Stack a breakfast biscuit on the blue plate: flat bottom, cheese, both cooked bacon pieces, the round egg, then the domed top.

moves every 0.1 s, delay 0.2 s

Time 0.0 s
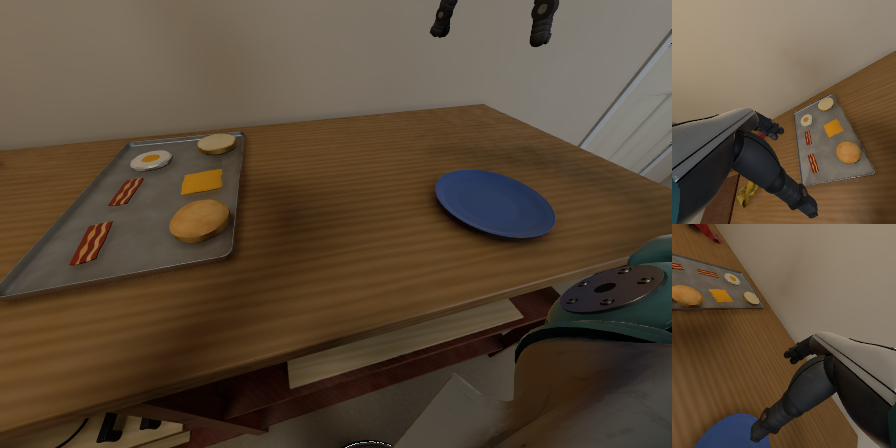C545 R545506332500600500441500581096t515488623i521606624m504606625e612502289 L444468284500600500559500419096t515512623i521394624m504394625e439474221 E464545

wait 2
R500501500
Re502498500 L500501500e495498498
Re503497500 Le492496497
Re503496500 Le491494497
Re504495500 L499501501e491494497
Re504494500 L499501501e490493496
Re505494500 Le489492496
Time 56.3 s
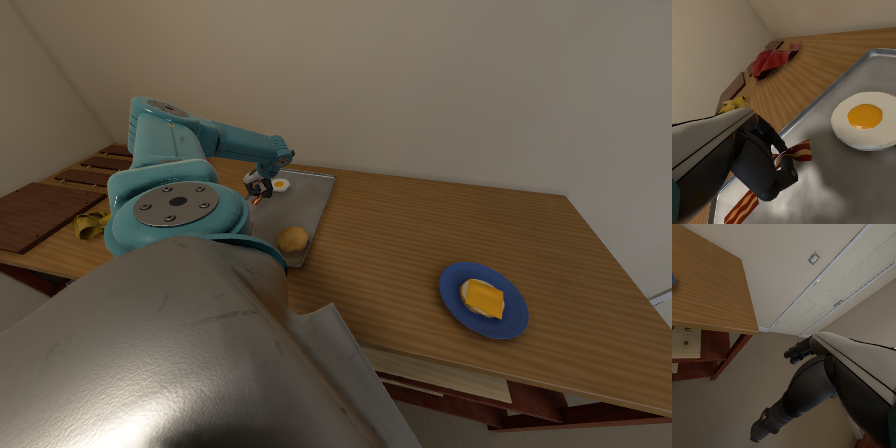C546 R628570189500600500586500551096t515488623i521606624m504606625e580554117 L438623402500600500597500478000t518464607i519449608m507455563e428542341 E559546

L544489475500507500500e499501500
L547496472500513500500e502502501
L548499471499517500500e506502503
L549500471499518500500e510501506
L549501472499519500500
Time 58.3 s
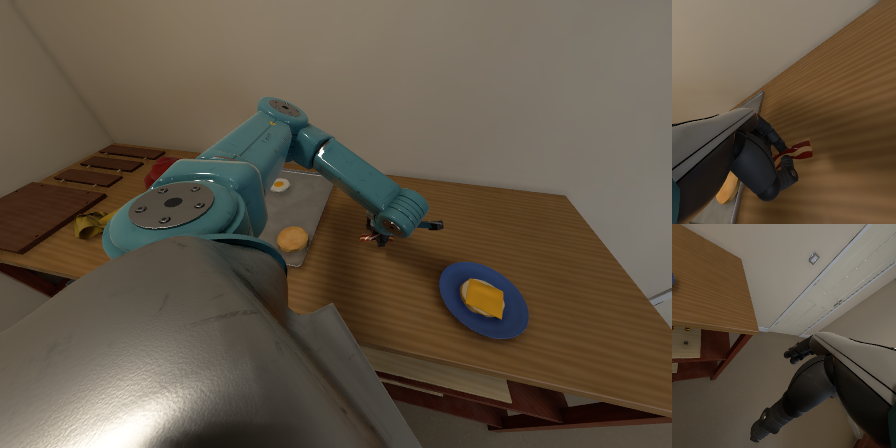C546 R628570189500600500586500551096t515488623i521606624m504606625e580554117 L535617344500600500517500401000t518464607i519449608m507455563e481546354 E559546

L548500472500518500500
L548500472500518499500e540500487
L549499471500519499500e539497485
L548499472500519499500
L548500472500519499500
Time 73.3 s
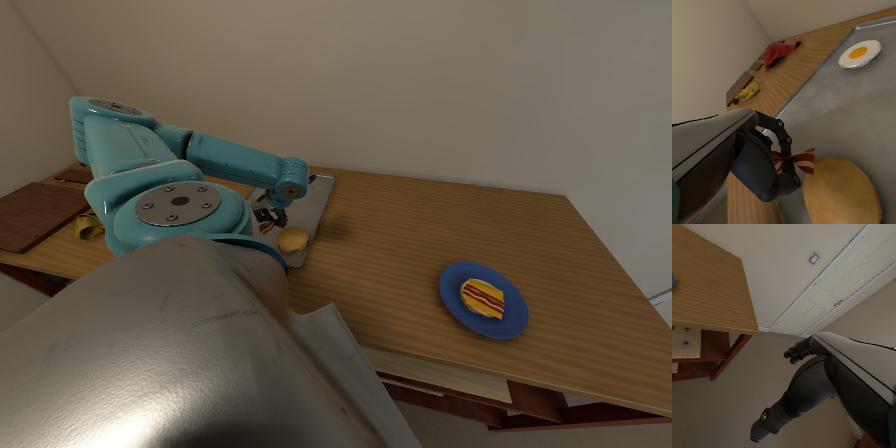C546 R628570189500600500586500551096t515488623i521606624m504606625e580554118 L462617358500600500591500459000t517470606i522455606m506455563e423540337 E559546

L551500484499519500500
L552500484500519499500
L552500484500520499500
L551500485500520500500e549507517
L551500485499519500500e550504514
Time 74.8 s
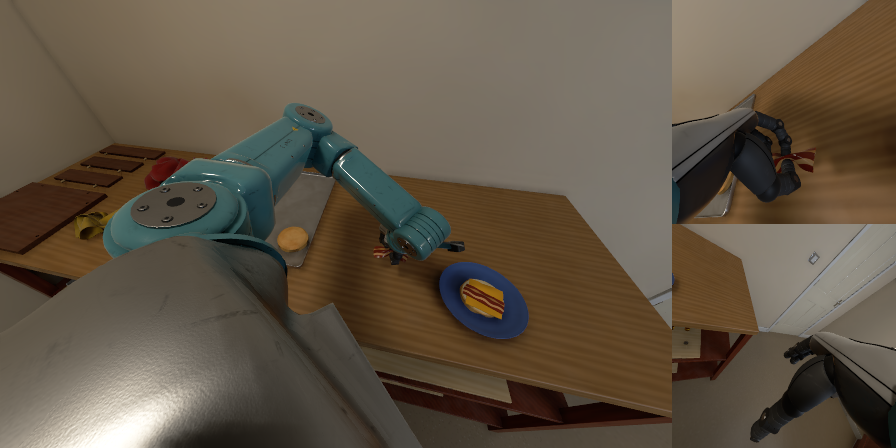C546 R628570189500600500586500551096t515488623i521606624m504606625e580554118 L542618333499600500509500400000t517470606i522455606m506455563e493548351 E559546

L551500484500520500500e533496487
L551500485500520499500e530496486
L551500485500519499500e529496485
L551499484499519499500
L550499484499517499500
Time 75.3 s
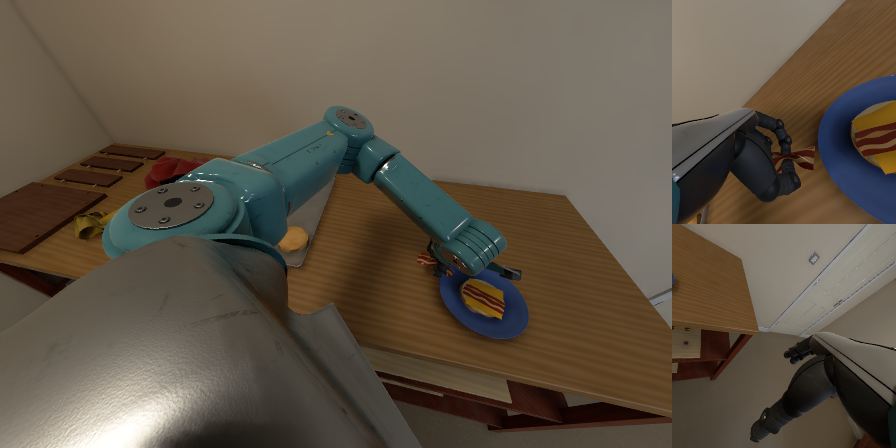C546 R628570189500600500586500551096t515488623i521606624m504606625e579554118 L569618325499600500474500403000t517470606i522455606m506455563e510547343 E559546

L548499486500514499500
L539501488500508499500
L529501491
L516500495
L506500498
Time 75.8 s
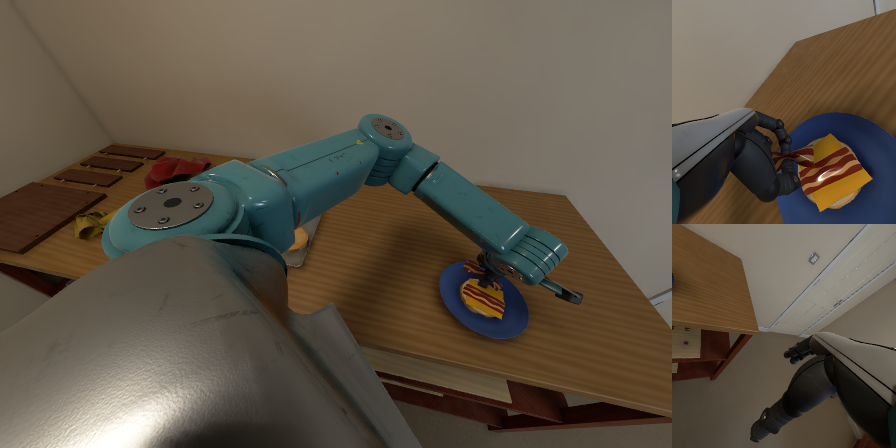C546 R628570189500600500586500551096t515488623i521606624m504606625e579554118 L592617317500600500453500412000t517470606i522455606m506455563e523548334 E559546

hold
hold
hold
hold
hold
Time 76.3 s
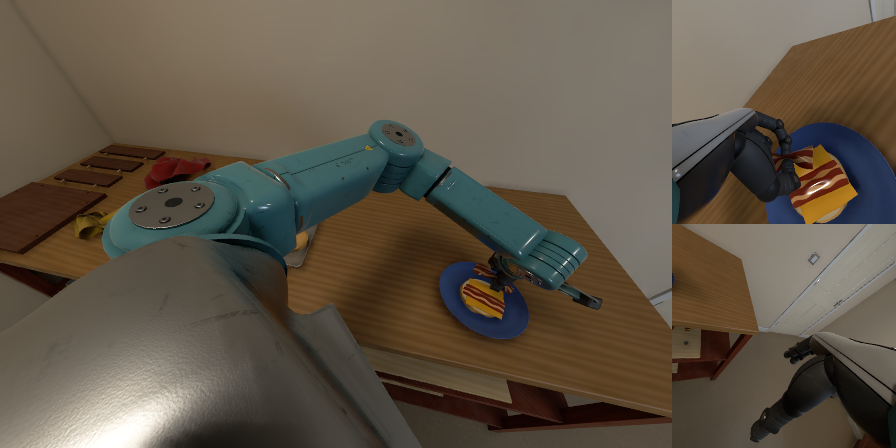C546 R628570189500600500586500551096t515488623i521606624m504606625e580554117 L595617316500600500453500412000t517470606i522455606m506455563e524548333 E559546

L499508500e501501498
L499516500
L500520500
L500520500
L500516500
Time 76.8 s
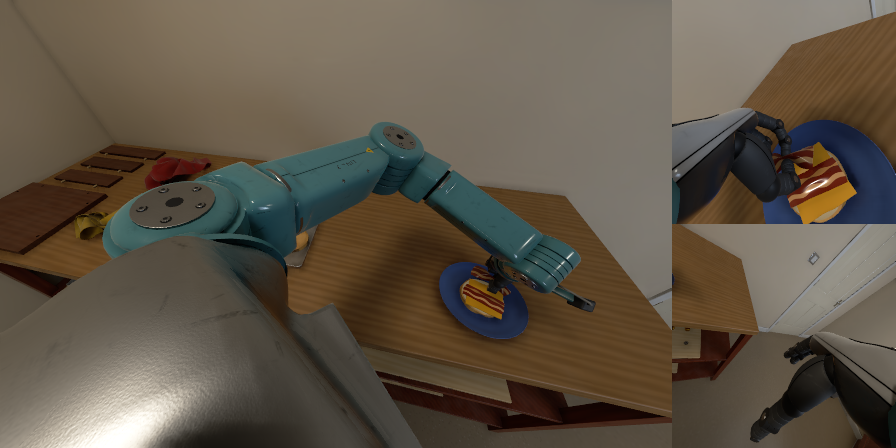C546 R628570189500600500586500551096t515488623i521606624m504606625e580554118 L595622316500600500453500412000t517470606i522455606m506455563e524551332 E559546

L500512500
L500506500
hold
hold
hold
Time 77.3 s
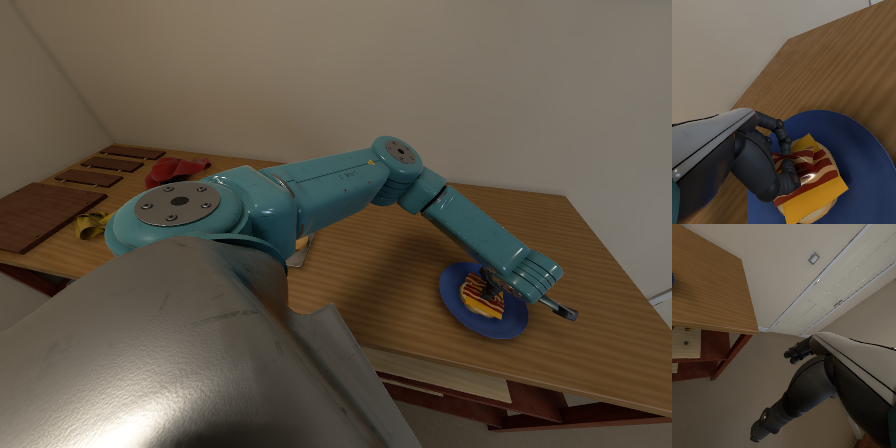C546 R628570189500600500586500551096t515488623i521606624m504606625e580554118 L595628316500600500453500412000t517470606i522455606m506455563e524554331 E559546

hold
hold
hold
L500499500t500500499i498498500m500500502
Lt500503500i497489502m500501507
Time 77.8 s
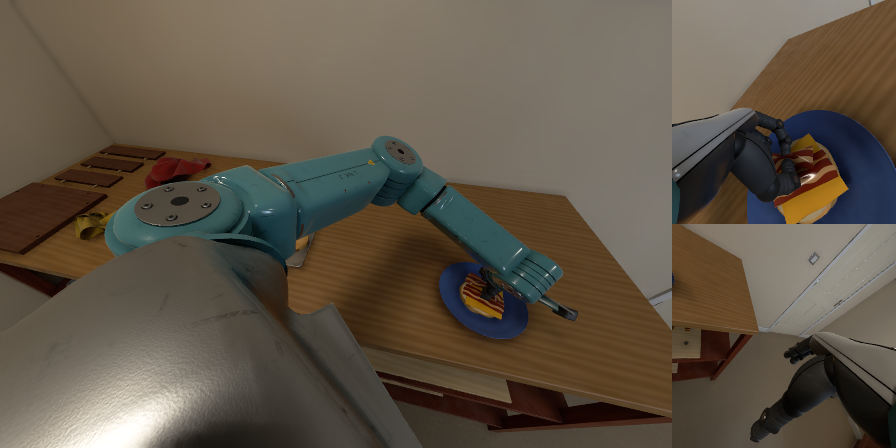C546 R628570189500600500586500551096t515488623i521606624m504606625e580554118 L595628316500600500453500412000t517470606i522455606m506455563e524554331 E559546

L500499500t500505500i497480502m500500508
L500499500t500504501i497481502m500500506
Lm500500505
L500499500m500501504
hold
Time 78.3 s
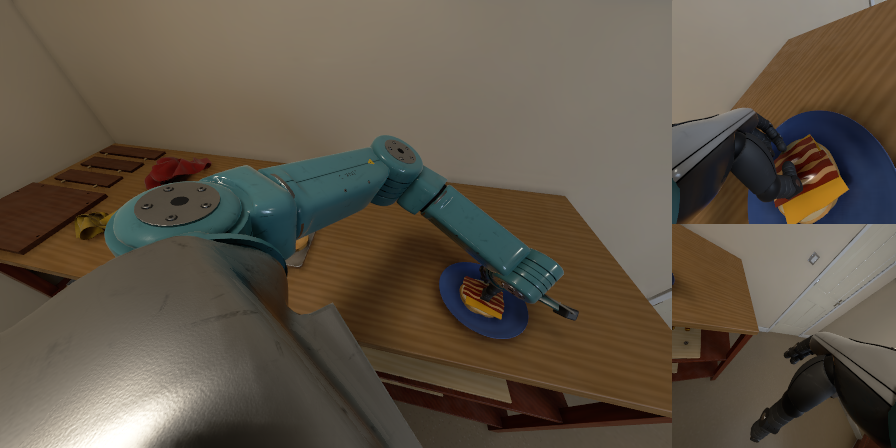C546 R628570189500600500586500551096t515488623i521606624m504606625e580554118 L595628316500600500453500412014t517474606i518434608m506456571e524554331 E559546

Lm500500501
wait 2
L496484503t499505500i499495499
L490469508t498509501i498489500e490479514
L477469518t497513508i498485508e478477524
L464480527500499501500t498515514i498483517e466483529
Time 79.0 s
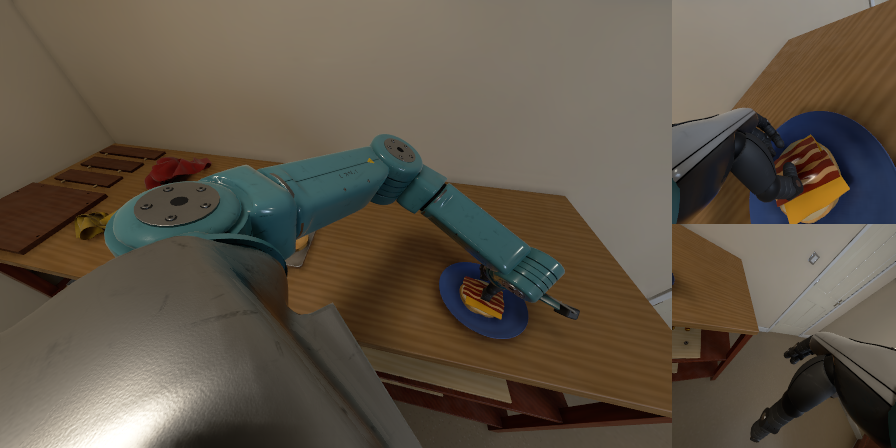C546 R628571189500600500586500551096t515488623i521606624m504606625e579554118 L594623317501600500453500412019t517477606i517429608m506456574e522550334 E559546

L456491533500497501500t499519515i500483515e458491530
L455497535500496500500t501519510i501487508e457494526
L454500535500495501500t503516503i501488500e455497523
L455500535500495501500t501508500e453496520
L454500535500495501500t500504499e452497516
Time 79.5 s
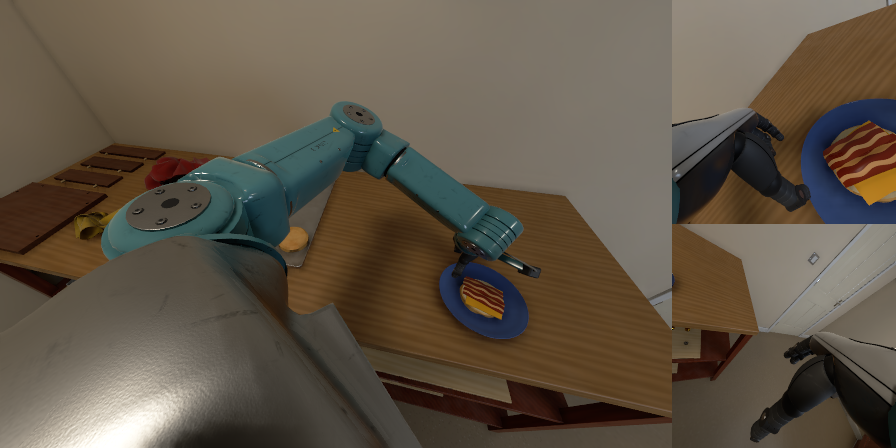C546 R628570189500600500586500551096t515488623i521606624m504606625e580554118 L574616332501600500457500410060t515504625i515402626m506456574e502544348 E559546

L454501535500495500500i500498500e449497513
L455500535500494500500e450497509
L455500534500494500500e450498505
L455500534500495501500e448498502
L454501535500495501500e449499498
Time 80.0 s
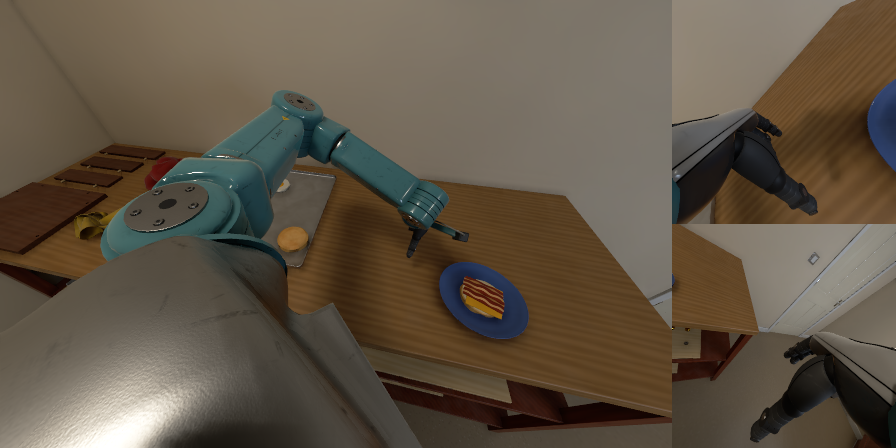C546 R628570189500600500586500551096t515488623i521606624m504606625e580554118 L551616350501600500466500406069t516510624i515395624m506456574e475543354 E559546

L454500535500495500500e449500494
L454500535500495500500e451499491
L454500535500494500500
L455500535500494500500
L455500535500495500500
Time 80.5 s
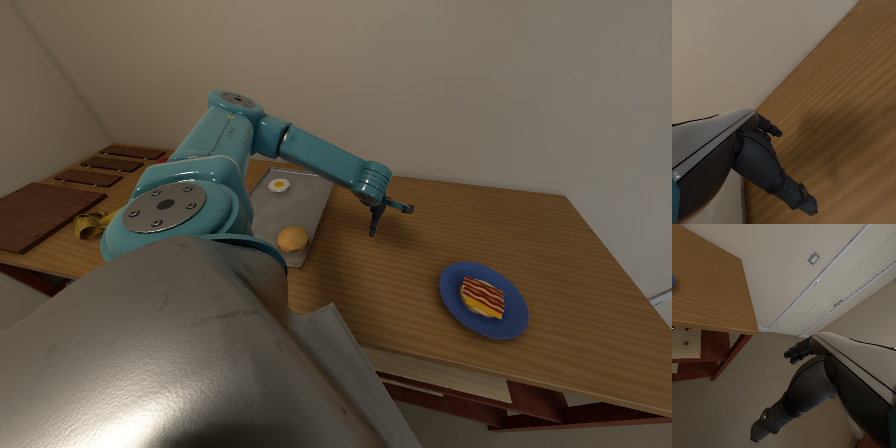C546 R628570189500600500586500551096t515488623i521606624m504606625e580554118 L527616369500600500474500403069t516510624i515396624m506456574e449542351 E559546

L454500535500495500500
L454500534500495500500
L455500534500494500500
L455500535501494501500
L454501535501495501500
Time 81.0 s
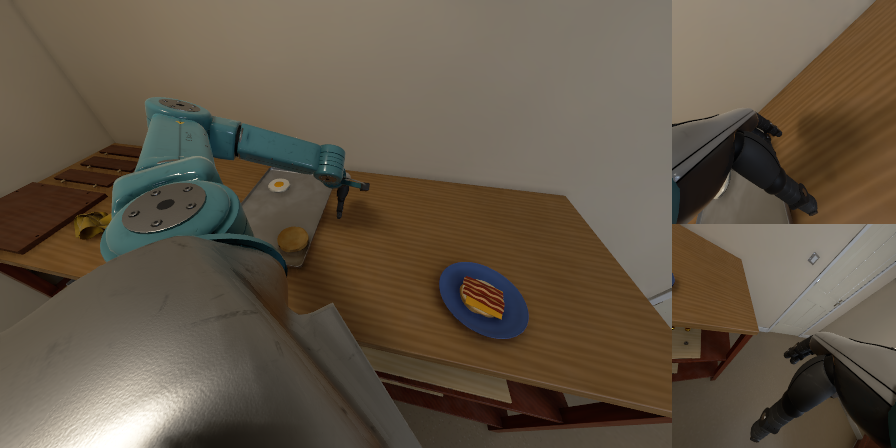C546 R628570189500600500586500551096t515488623i521606624m504606625e580554118 L503616387500600499483499401069t516510624i515396624m506456574e431543343 E559546

L454500535500495500500e483502489
L454500535500495500500e487502491
L455500535500495500500e491501494
L455500535501495500500e495500497
L454500534501494500500e498500499
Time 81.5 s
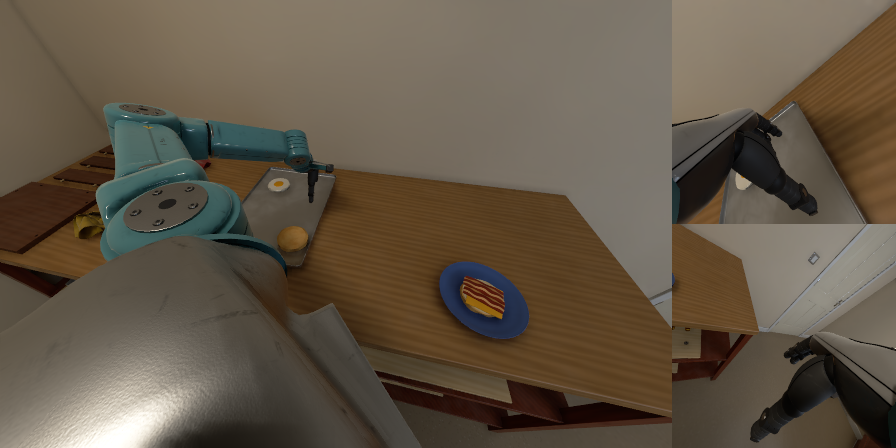C546 R628570189500600500586500551096t515488623i521606624m504606625e579554117 L479615405500600499493499400069t516510624i515396624m506456574e423542337 E559546

L455500534501494500500e501500502
L456500534500495500500e506500504
L457500533500496500500e510502506
L464499528
L473499522
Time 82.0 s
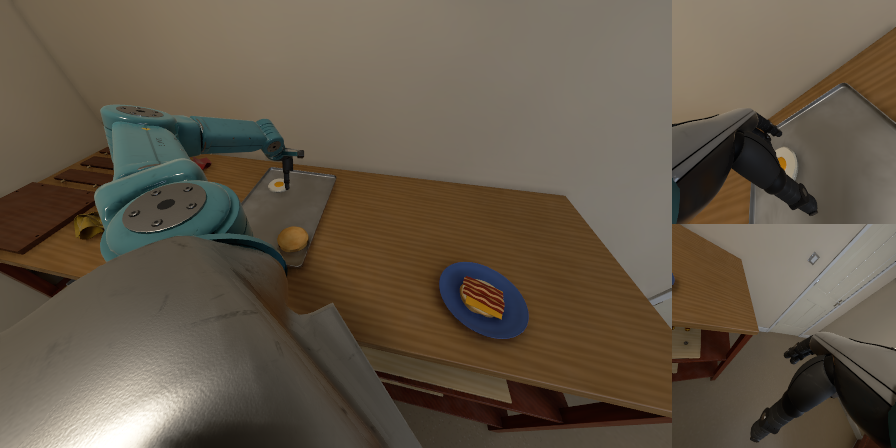C546 R628570189500600500586500551096t515488623i521606624m504606625e580554118 L456616423500600499502499400069t516511624i515396624m506456574e425543339 E559546

L485499512501500501500
L494500504
hold
hold
L500500500
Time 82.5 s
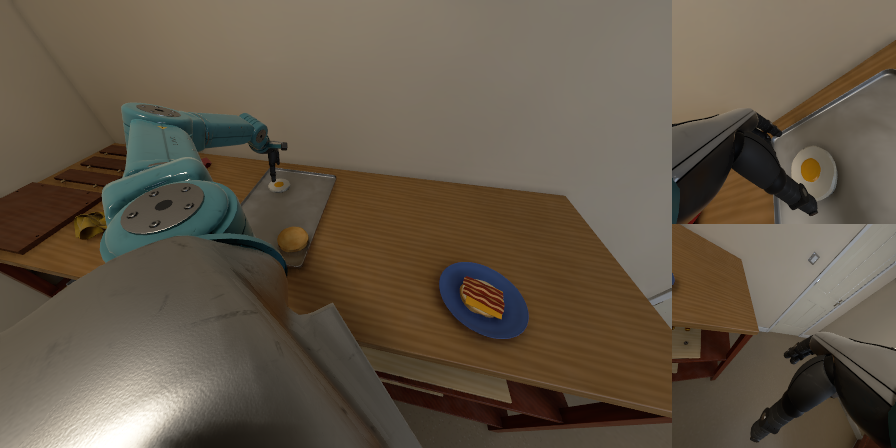C546 R628570189500600500586500551096t515488623i521606624m504606625e580554118 L447616431500600500503500400069t516511624i515396624m506456574e428543341 E559546

hold
hold
L500513498
L499526497
L499531497
L499528498
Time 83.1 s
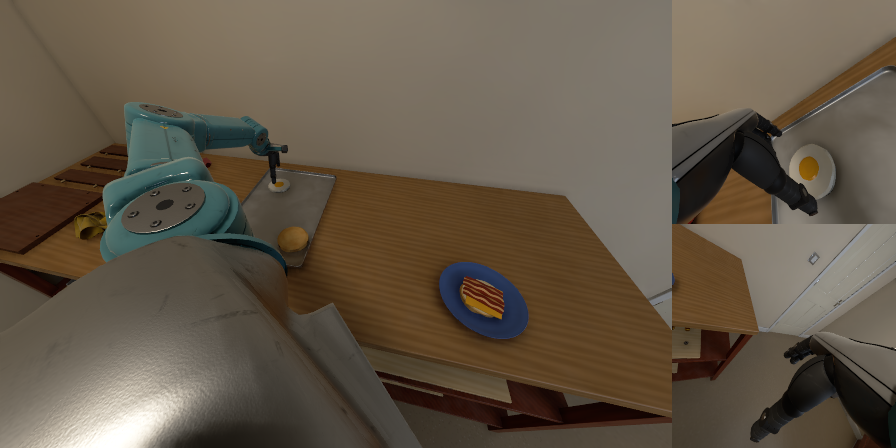C546 R628570189500600500586500551096t515488623i521606624m504606625e580554118 L447621430500600500503500400069t516511624i515396624m506456574e430544342 E559546

L500522499
L500516500
L500509500
hold
hold
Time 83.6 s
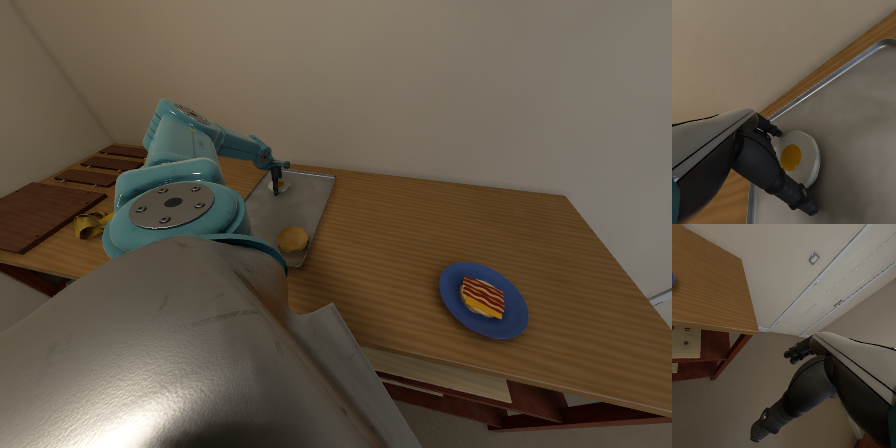C546 R628570189500600500586500551096t515488623i521606624m504606625e579554118 L446631430500600500503500400069t516511624i515396624m506456574e435545345 E559546

Lt499500500
hold
Lt500492501i500505501
Lt500486501i500511501
Li500513501
Lt500490496i500513494
Lt500490490i500513488
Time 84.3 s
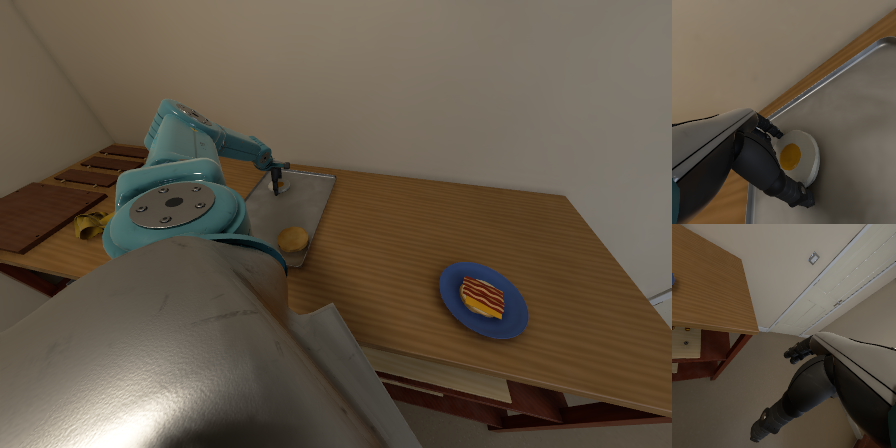C546 R628570189500600500586500551096t515488623i521606624m504606625e580554118 L446631430500600500503500400054t515500625i515405625m506456574e435545345 E559546

Lt501486483i501513483
Li501512488
Lt500490491i500505494
Lt499495497i500504499
Lt500496499i501504500
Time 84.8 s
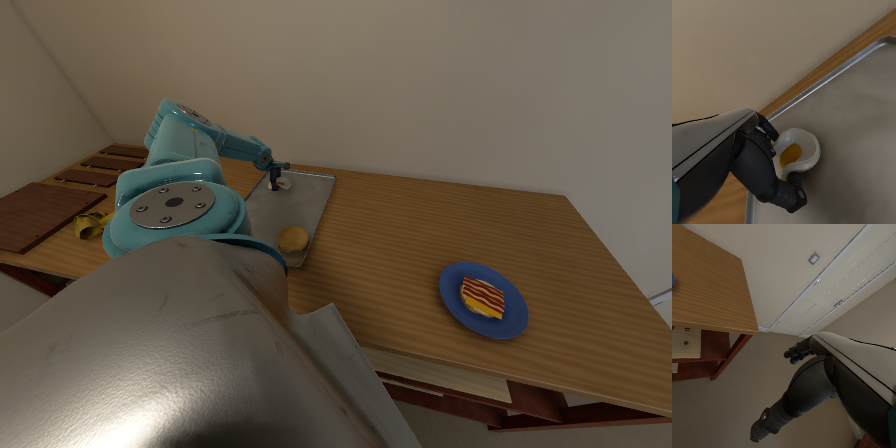C546 R628570189500600500586500551096t515488623i521606624m504606625e580554118 L446631430500600500503500400030t516484608i516423608m506456574e435545345 E559546

Lt500498499i500502499
Lt500496499i500504499m500500497
Li500503499
Lm500500497
Lm500500497
Li500502500m500500497
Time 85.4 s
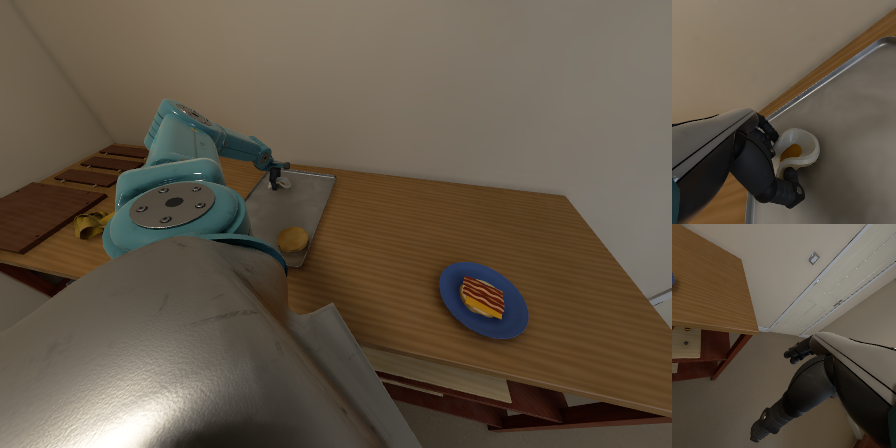C546 R628570189500600500586500551096t515488623i521606624m504606625e580554118 L446631430500600500503500400024t516480606i516426607m506456571e435545345 E559546

Lm500500497
L500501500t501498500i501503500m500500497
L500504500t501497500m500500497
L500507500t501496500i501504500m500499498
L500509501m500499498
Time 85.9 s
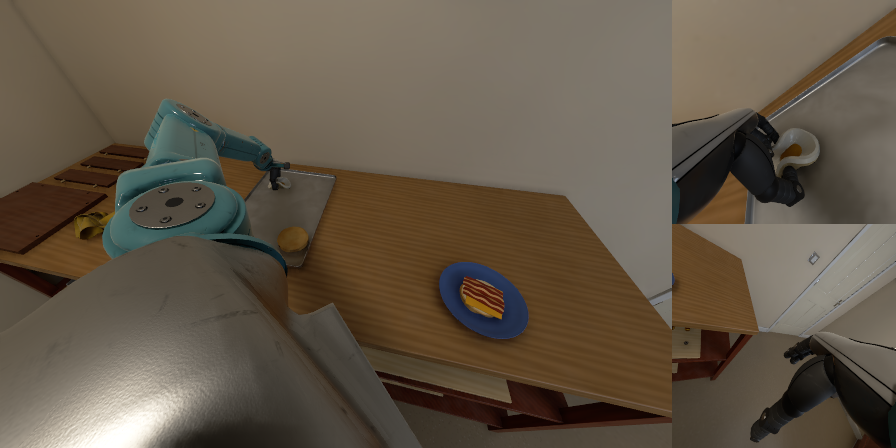C546 R628570189500600500586500551096t515488623i521606624m504606625e580554118 L446632430500600500503500400022t516479606i517428607m506456567e436545345 E559546

L500510501
Li500503499
Lt500497499
L500501500t500497499i500503499
Lt500497500i500502500
